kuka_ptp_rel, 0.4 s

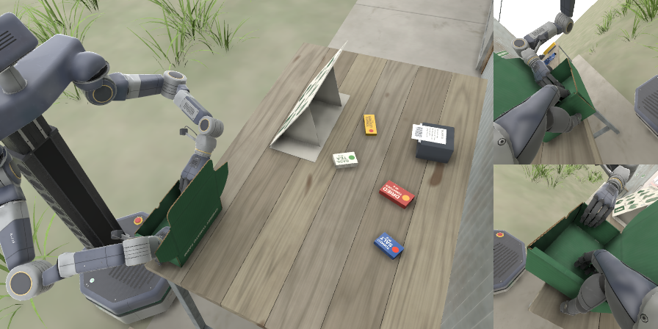R joints 34 57 -72 75 86 -81 -57, 480 -82 839, -9 -4 -100, -2 100 -3, 79, tips 15 0 125, 21 92 126, 4 96 124, -13 88 122, -27 90 109. L joints 62 61 -90 88 109 -71 -75, 429 149 852, -1 -22 -97, 3 97 -22, 15, tips 16 -48 122, 21 -77 125, 4 -79 124, -12 -78 121, -27 -80 109. Torso joints 550. Base. Camera 1052 -436 1922, -35 54 -76, 89 45 -9

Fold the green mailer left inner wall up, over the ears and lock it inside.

R: PTP_REL {A1 -0.15, A2 0.03, A3 0.01, A4 -0.23, A5 0.02, A6 0.04, A7 -0.07}
R: GRIP(77.2)
L: PTP_REL {A1 -7.38, A2 8.99, A3 -3.44, A4 4.83, A5 -10.14, A6 2.01, A7 15.50}
L: GRIP(0.0)
L: SET_thumb({thumb_x -0.6, thumb_y -4.2, thumb_z -1.4})
L: SET_index({index_x -0.5, index_y 2.3, index_z -0.1})
L: SET_middle({middle_x 0.0, middle_y 3.0, middle_z -0.2})
L: SET_ring({ring_x 0.0, ring_y 1.3, ring_z 0.7})
L: SET_little({little_x 0.1, little_y 2.1, little_z -0.1})
